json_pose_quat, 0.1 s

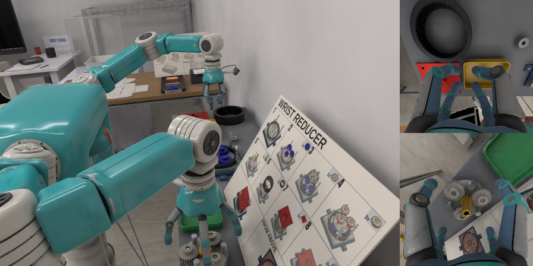R 388 -373 75, 0 1 -100, 100 -2 0, 121, tips 0 -68 123, 67 0 123, 0 67 123, -67 0 123. L 519 287 110, 0 0 -100, 69 -72 0, 31, tips 0 22 123, 22 0 123, 0 -22 123, -22 0 123. Base. Camera 363 -820 510, 7 90 -43, 99 -12 -8
{"right": {"position": [0.388, -0.373, 0.075], "rotation": [0.004, -0.715, -0.699, -0.003], "gripper": 0.121, "thumb": [0.000, -0.068, 0.123], "index": [0.067, 0.000, 0.123], "middle": [0.000, 0.067, 0.123], "ring": [-0.067, 0.000, 0.123]}, "left": {"position": [0.519, 0.287, 0.110], "rotation": [0.001, -0.927, -0.374, 0.001], "gripper": 0.031, "thumb": [0.000, 0.022, 0.123], "index": [0.022, 0.000, 0.123], "middle": [0.000, -0.022, 0.123], "ring": [-0.022, 0.000, 0.123]}, "base": [0.000, 0.000, 0.000]}

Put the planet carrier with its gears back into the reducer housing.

{"right": {"position": [0.388, -0.373, 0.047], "rotation": [0.001, -0.717, -0.697, -0.002]}}
